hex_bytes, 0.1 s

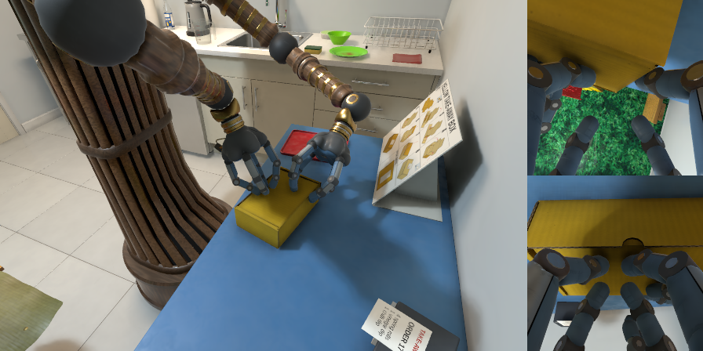R -17 529 620, 40 86 -31, 92 -36 18, 26, tips 0 -23 179, 23 0 179, 0 23 179, -23 0 179. L 94 524 594, -56 57 -60, 65 75 11, 64, tips 0 42 179, 43 2 179, 0 -42 179, -42 0 179. Base. Camera 1408, -2 62 78, 100 3 0

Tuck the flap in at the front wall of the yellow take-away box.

800803732800800800C658007BB8008498008008008488007B88007FF7C57EE7D47FC816759ABE800800800800800800800800800800800800800800800
